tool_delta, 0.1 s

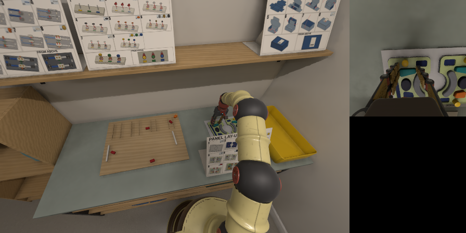R 353 864 644, 0 100 0, 98 0 20, 50. Base. Camera 904, 0 77 64, 100 0 0

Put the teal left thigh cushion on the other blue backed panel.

R500500500500500500515 B500500500
